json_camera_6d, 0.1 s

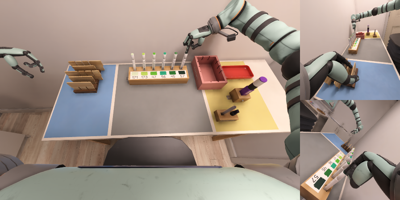R 178 -233 536, -26 51 82, -96 -9 -25, 0, tips 17 37 67, 15 41 105, 5 36 63. L -438 -106 435, 36 75 55, -76 58 -29, 15, tips 13 -20 104, 13 -59 105, 6 -36 62. Base. Head 0 57. Camera 552, 0 -43 -90
{"right": {"position": [0.178, -0.233, 0.536], "rotation": [0.055, 0.858, -0.511, -0.964, -0.087, -0.252], "gripper": 0.000, "thumb": [0.017, 0.037, 0.067], "index": [0.015, 0.041, 0.105], "middle": [0.005, 0.036, 0.063]}, "left": {"position": [-0.438, -0.106, 0.435], "rotation": [0.534, 0.320, -0.783, -0.765, 0.578, -0.285], "gripper": 0.015, "thumb": [0.013, -0.020, 0.104], "index": [0.013, -0.059, 0.105], "middle": [0.006, -0.036, 0.062]}, "base": [0.000, 0.000, 0.000], "head": [0.000, 0.999]}

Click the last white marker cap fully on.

{"right": {"position": [0.177, -0.226, 0.550], "rotation": [0.055, 0.858, -0.511, -0.965, -0.085, -0.248], "gripper": 0.000, "thumb": [0.017, 0.037, 0.067], "index": [0.014, 0.040, 0.105], "middle": [0.005, 0.037, 0.063]}, "left": {"position": [-0.438, -0.105, 0.435], "rotation": [0.534, 0.320, -0.783, -0.765, 0.578, -0.285], "gripper": 0.016, "thumb": [0.013, -0.020, 0.104], "index": [0.013, -0.059, 0.106], "middle": [0.006, -0.037, 0.062]}, "base": [0.000, 0.000, 0.000], "head": [0.000, 0.998]}
